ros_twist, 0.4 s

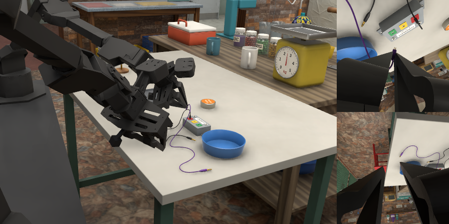R 332 -242 149, 59 24 -77, -45 89 -8, 22. L 515 43 104, 71 7 -70, 43 75 50, 4. Camera 102 -871 494, 34 86 -38, 93 -36 3

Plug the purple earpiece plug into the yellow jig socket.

right_twist: {linear: {x: 0.000, y: 0.000, z: 0.000}, angular: {x: 0.00, y: 0.00, z: 0.00}}
right_gripper: {position: 0.022}
left_twist: {linear: {x: 0.081, y: 0.068, z: -0.030}, angular: {x: -0.98, y: -0.16, z: 1.04}}
left_gripper: {position: 0.000}
